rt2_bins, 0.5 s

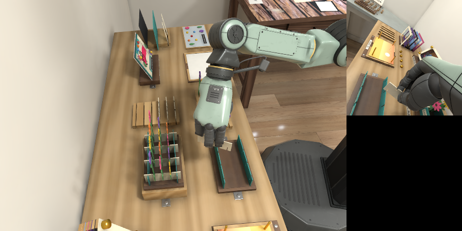R 530 318 128, 1 5 -100, 12 99 5, 0, tips 19 48 148, 30 64 149, 8 63 150, -14 52 68. Base. Camera 532 702 658, 18 -63 -75, -98 -21 -6

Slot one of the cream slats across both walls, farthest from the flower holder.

0 78 169 108 129 128 194 255 128 128 128 128 128 128 128 128 128 128 128 128 128 128 128
